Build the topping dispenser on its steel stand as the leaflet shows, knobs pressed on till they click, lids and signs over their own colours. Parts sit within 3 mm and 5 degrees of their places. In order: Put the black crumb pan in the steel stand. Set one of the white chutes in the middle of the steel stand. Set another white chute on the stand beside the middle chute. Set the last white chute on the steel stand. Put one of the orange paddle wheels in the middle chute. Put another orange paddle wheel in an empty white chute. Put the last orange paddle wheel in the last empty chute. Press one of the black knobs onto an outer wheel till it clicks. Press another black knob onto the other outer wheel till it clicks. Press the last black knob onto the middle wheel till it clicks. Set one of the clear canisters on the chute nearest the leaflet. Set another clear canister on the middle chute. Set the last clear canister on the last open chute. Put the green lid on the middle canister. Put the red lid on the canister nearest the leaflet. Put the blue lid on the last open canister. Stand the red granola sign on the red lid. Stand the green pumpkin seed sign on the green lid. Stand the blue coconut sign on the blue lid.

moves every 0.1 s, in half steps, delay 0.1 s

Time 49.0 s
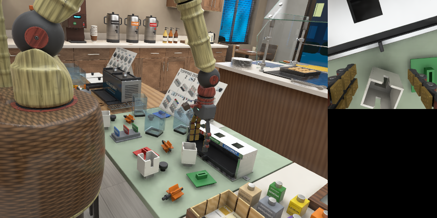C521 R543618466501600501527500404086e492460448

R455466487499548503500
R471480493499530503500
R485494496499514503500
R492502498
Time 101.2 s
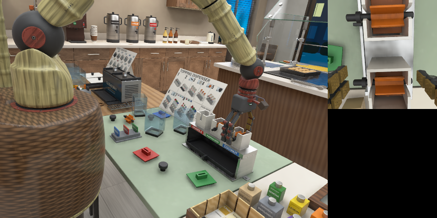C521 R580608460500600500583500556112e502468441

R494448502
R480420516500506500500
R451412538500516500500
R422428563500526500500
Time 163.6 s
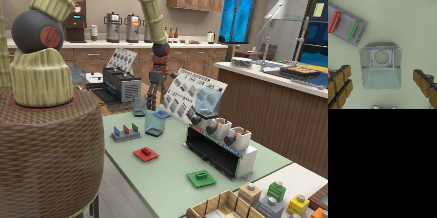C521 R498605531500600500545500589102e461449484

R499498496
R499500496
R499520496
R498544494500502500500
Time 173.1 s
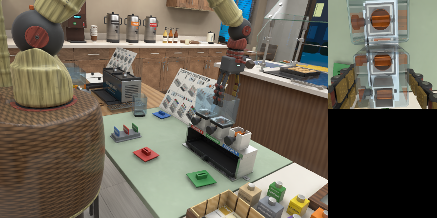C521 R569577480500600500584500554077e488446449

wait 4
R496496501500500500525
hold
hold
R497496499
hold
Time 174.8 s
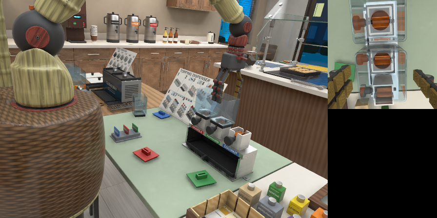C521 R569572481500600501584500554102e486444448

R422452585498504501500
R413482599500506500500
R406510603500508500500
R406520603500508500500
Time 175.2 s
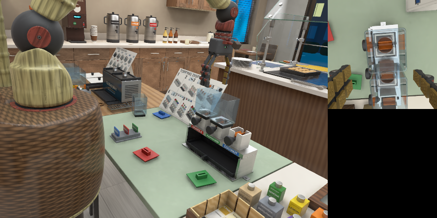C521 R556562496500600500586500552102e476437453

R404522605501506502500
R406520603501506502500
R405520602501506502500
R405522602501506502500
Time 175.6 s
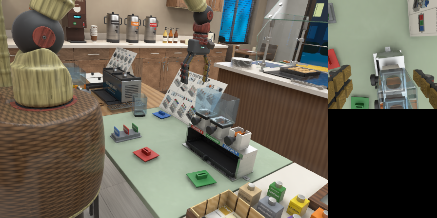C521 R537566517500600500588500547102e468437464

R406522603501506502500
R409522604503508501500
R409520604503506501500
R408520602501506502500
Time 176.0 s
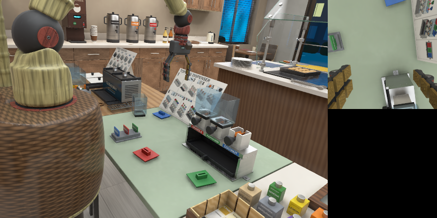C521 R518571539500600499590500543102e461439475

R408520602501506502500
R408522602503508501500
R409524601503506501500
R409528601503506501500
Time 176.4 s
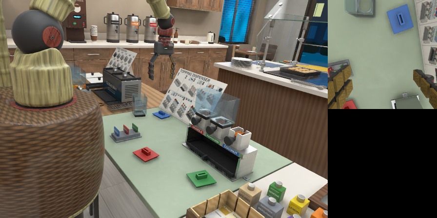C521 R499576561500600499592500538102e453445487

R413540599503506501500
R416554594503506501500
R426574580501504502500
R440588565503504501500
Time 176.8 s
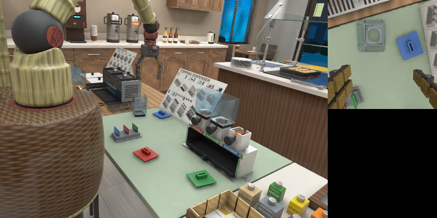C521 R481585581500600499594500534102e446455501

R462586540503504501500
R482572520
R496546505
R501524497
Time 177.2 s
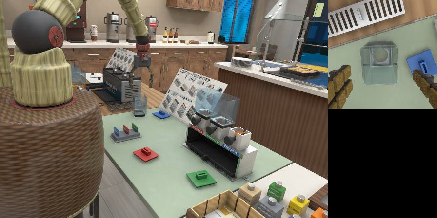C521 R473600591500600499595500532102e444469511

R501506497
hold
hold
hold
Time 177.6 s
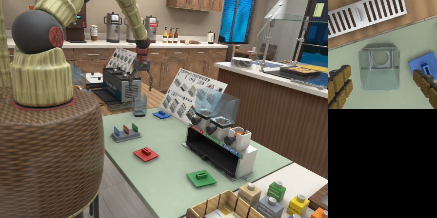C521 R472605592500600500595500532102e444471512

hold
R502496496
R504496495
R503496493
hold
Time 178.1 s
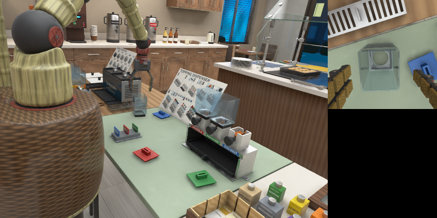C521 R473605592500600500595500532102e444471512

hold
R501496497
hold
R498510497
R493536493
R490558492
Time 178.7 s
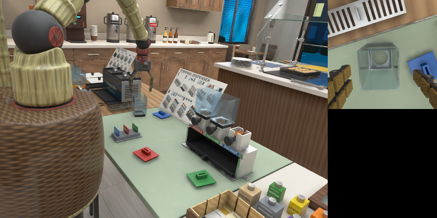C521 R473606591500600500595500532102e444471512

R494560495
R499540498
R499518496
hold
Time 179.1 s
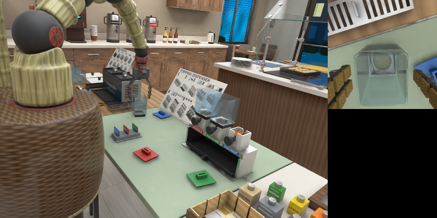C521 R471617591500600499595500532102e445478515

R499494496
hold
hold
hold
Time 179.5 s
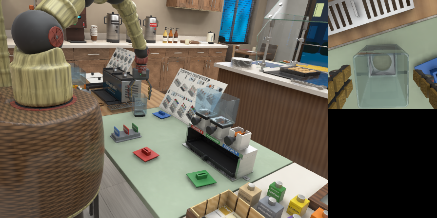C521 R471618591500600500595500532102e445479515

hold
R499496498
hold
hold
hold
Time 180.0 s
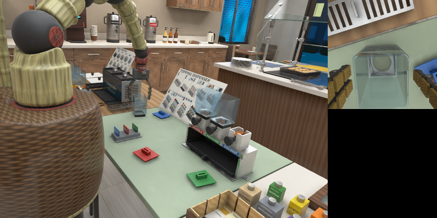C521 R471618591500600500595500532102e445479515

R501496497500500500466
hold
hold
hold
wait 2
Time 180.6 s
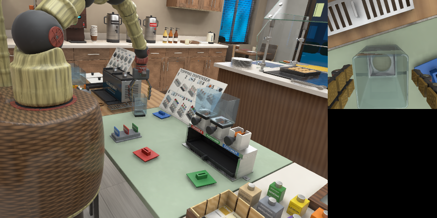C521 R471618591500600500595500532094e445479515

hold
hold
hold
hold
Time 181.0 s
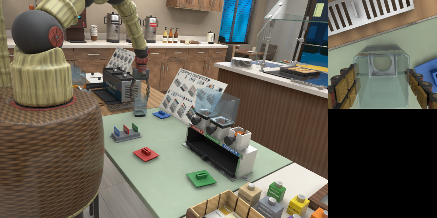C521 R471618591500600500595500532078e445479515

R502486489
R509466477
R524450450501498502500
R542446416501496502500
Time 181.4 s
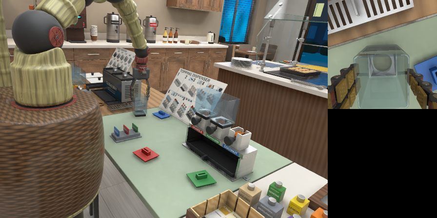C521 R472617589500600500595500532077e445476513

R554454388499494503500
R558458380499494503500
R558460380498494501500
R558462383498496501500
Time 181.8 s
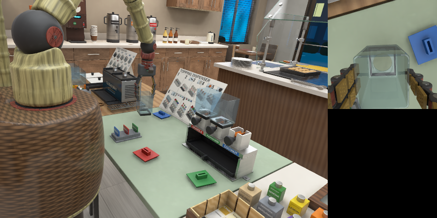C521 R482607570499600501593501536077e451462501

R558460383498494501500
R558460380497494502500
R561458380498494501500
R559460382498496501500
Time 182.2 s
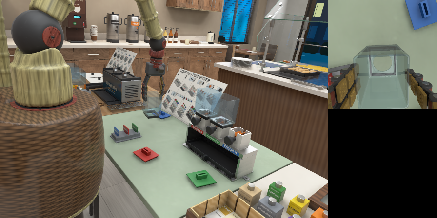C521 R494600546498600502592502539077e456450487

R559460382498496501500
R558460380498494501500
R558460380498494501500
R558460380498494501500
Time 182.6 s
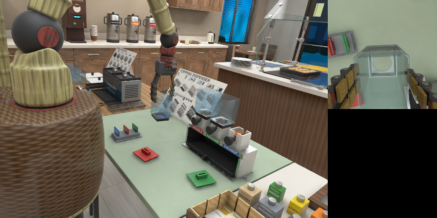C521 R506592522497600502590502543077e461441471

R559460382497494502500
R559460382498494501500
R559460382498496501500
R561458380498496501500
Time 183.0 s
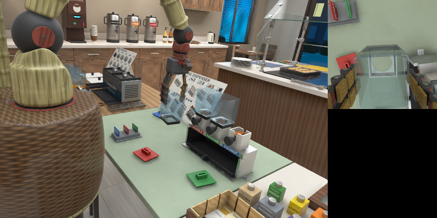C521 R517585498495600502589504546077e464435457

R561460380498494501500
R559460382498494501500
R561460383498494501500
R564458385498494501500
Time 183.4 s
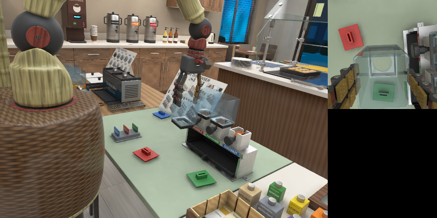C521 R528578477494600502587504549077e467431443

R576460395
R590464409498496501500
R608470435498496501500
R624476468498496501500
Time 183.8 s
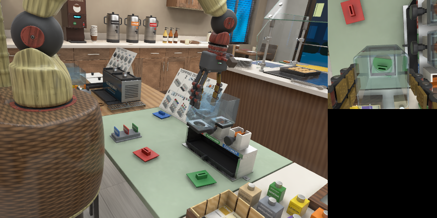C521 R542571454493600502585505552077e472431433

R630484503499496498500
R628492531
R615496547
R597498552
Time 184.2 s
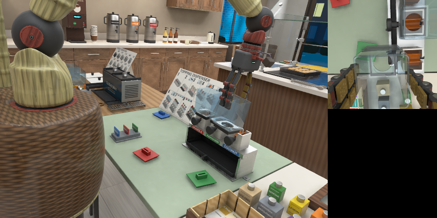C521 R570567450491600501584507555077e487442433

R568502543501500497500
R539504529
R516502513
R503498505
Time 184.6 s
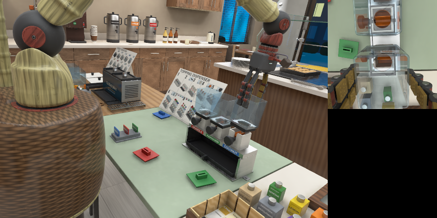C521 R586569458491600501583507555077e498453438

hold
hold
R498496501
hold
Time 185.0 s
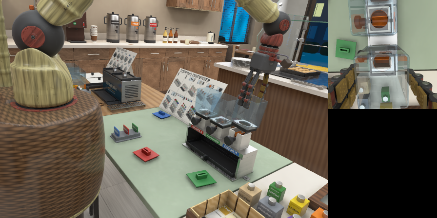C521 R587569459492600501584506555077e498454438

hold
R494494502
hold
hold
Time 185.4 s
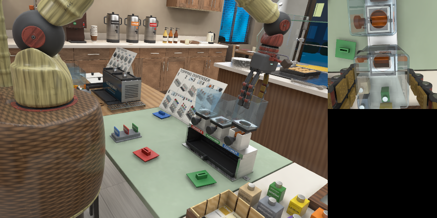C521 R587569459492600501584506555077e498454438

hold
hold
R497498499
R494502499500498500500
R493506500
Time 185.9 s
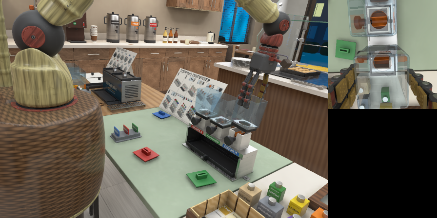C521 R587569459492600501584506555077e498454438

R493506500
R493506500
R493506500
R491506501
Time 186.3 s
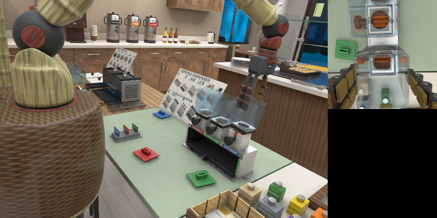C521 R586572459492600501583506555077e498455438

R489504502
R487502502
R488500501499498498500
R490502500498498497500
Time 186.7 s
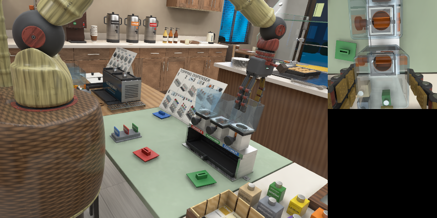C521 R584573460492600501583506555077e498454439

R491502501499500496500
R491502501500500493500
R493502500500500493500
R493502500498500494500
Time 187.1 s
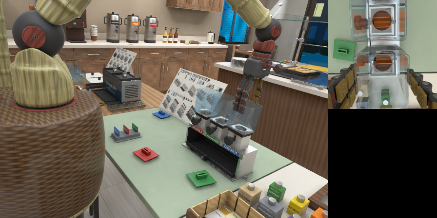C521 R583575460496600500583503556077e496453439

R494502502498500494500
R494504502498500494500
R494504499
R496502498
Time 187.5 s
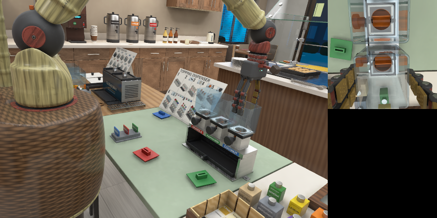C521 R582577460500600499583501556077e495451439

R497500499
hold
hold
R497496499
hold
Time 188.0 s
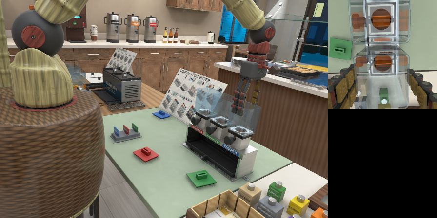C521 R582577460500600499583500556077e494451439

hold
hold
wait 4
R496496501500500500513
hold
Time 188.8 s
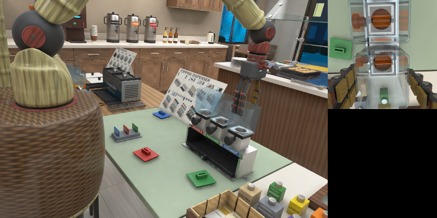C521 R582577460500600499583501556077e494451439

hold
R497496499
hold
hold
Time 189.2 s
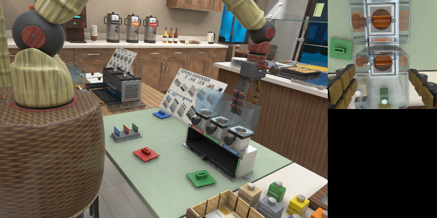C521 R582577460500600499583501556090e494451439

R497494499
R496474501500502500500
R493448497500504500500
R478432489500526500500
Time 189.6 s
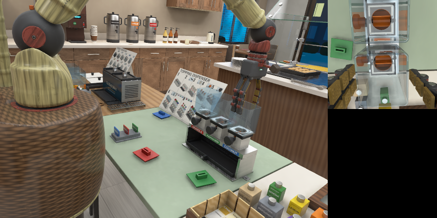C521 R583574460499600499583501555090e494451439

R457436476500554500500
R441456468500574500500
R436478464500584500500
R434500460500588500500
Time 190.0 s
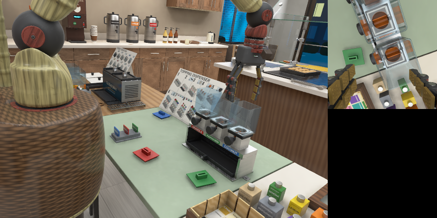C521 R574563455500600500598500519090e486441436

R437510461498588501500
R435522462498588501500
R433538463498588501500
R435564462500584500500
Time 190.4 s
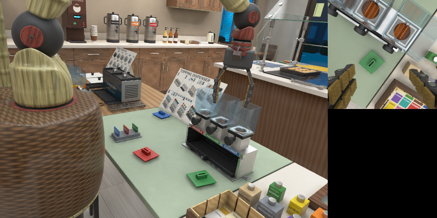C521 R563566448500600500594500465090e478435432

R439588464500580500500
R447608469501568502500
R459620475499556503500
R470626482500540500500
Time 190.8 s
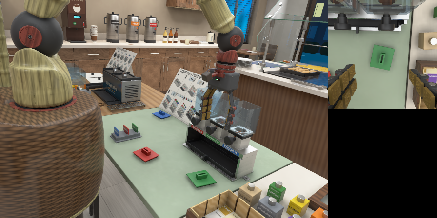C521 R550586440500600500556500417090e479438430

R478626489499528498500
R483622492499518498500
R488614496499510498500
R493594497501504497500
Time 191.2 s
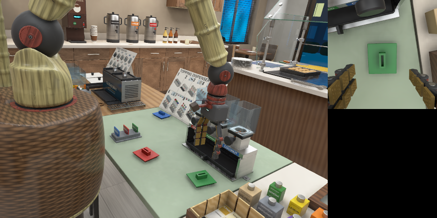C521 R546613438499600500539500408090e490452430

R497568499
R497538499
R497520499
hold
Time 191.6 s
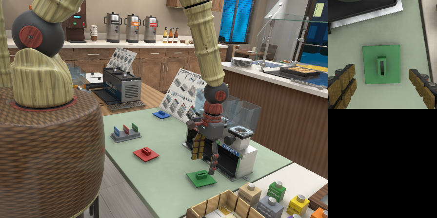C521 R546626438500600500538500407090e497463431

R498500501500500500500
hold
hold
R497518499500500500460
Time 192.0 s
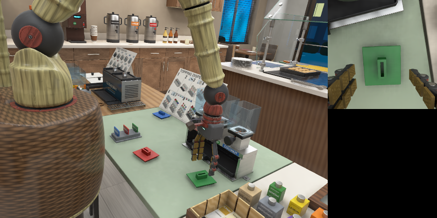C521 R546627438500600500538500407090e498464431

R496540501500500500460
R494550499500500500460
R498540501
R497522499501500497460
